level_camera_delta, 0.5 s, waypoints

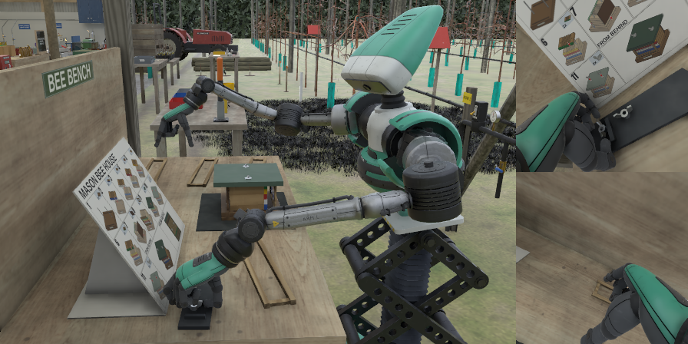R -277 375 1482, 1 97 -25, -100 0 -3, 69, tips 15 -11 123, 15 102 125, 6 43 75, -10 40 66, -21 39 60. L -127 541 798, -8 100 0, 100 8 5, 23, tips 17 -20 107, 16 -74 108, 6 -44 74, -10 -40 66, -21 -39 60. Base. Camera 547, 0 30 95, 100 0 0

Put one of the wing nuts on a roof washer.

R500500500500500502499t500500500i500502500m500500500r500500500l500500500 L500500500500500500494t500498499i501505499m500500500r500499499l500499500 B501500500
